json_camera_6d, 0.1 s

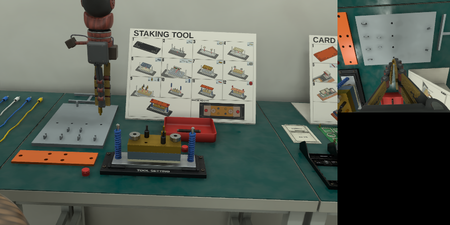R -195 -35 982, -4 92 40, 1 -40 92, 3. Camera 1246, 4 -92 -39
{"arm": {"position": [-0.195, -0.035, 0.982], "rotation": [-0.999, -0.042, -0.003, 0.014, -0.399, 0.917], "gripper": 0.003}}

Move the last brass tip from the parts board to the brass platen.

{"arm": {"position": [-0.180, -0.056, 0.952], "rotation": [-0.999, -0.045, -0.004, 0.014, -0.394, 0.919], "gripper": 0.000}}
